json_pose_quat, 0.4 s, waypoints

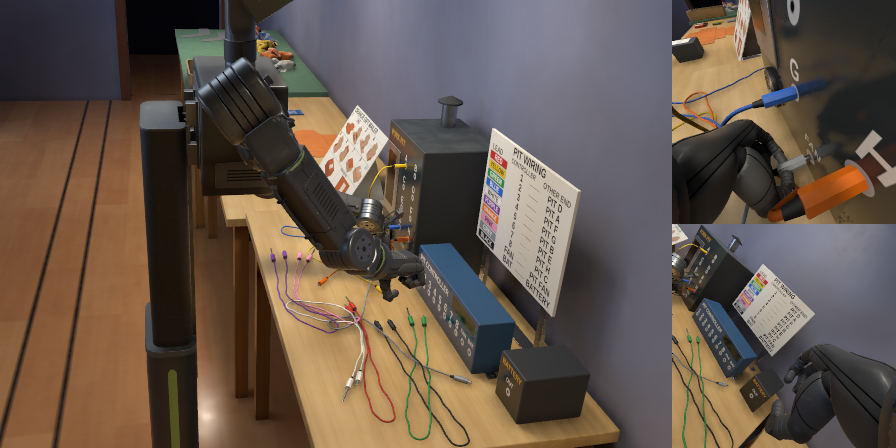R 299 -401 345, 31 14 -94, 85 40 34, 13, tips 14 22 91, 14 58 91, 6 37 62, -9 34 56, -18 33 50. L 522 313 30, 50 -20 -84, 1 -97 24, 2, tips 14 -28 90, 15 -47 92, 5 -38 53, -9 -36 47, -18 -35 43. Base. Camera -109 -1468 994, 23 88 -42, 97 -22 5
{"right": {"position": [0.299, -0.401, 0.345], "rotation": [0.094, 0.529, 0.831, 0.146], "gripper": 0.013, "thumb": [0.014, 0.022, 0.091], "index": [0.014, 0.058, 0.091], "middle": [0.006, 0.037, 0.062], "ring": [-0.009, 0.034, 0.056], "little": [-0.018, 0.033, 0.050]}, "left": {"position": [0.522, 0.313, 0.030], "rotation": [0.115, 0.960, 0.035, 0.255], "gripper": 0.002, "thumb": [0.014, -0.028, 0.090], "index": [0.015, -0.047, 0.092], "middle": [0.005, -0.038, 0.053], "ring": [-0.009, -0.036, 0.047], "little": [-0.018, -0.035, 0.043]}, "base": [0.000, 0.000, 0.000]}

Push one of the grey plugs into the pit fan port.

{"right": {"position": [0.299, -0.402, 0.345], "index": [0.014, 0.057, 0.091], "little": [-0.018, 0.033, 0.049]}, "left": {"position": [0.527, 0.315, 0.031], "rotation": [-0.043, 0.966, -0.007, 0.256], "gripper": 0.000, "thumb": [0.017, -0.045, 0.081], "index": [0.019, -0.031, 0.081], "little": [-0.018, -0.035, 0.044]}}
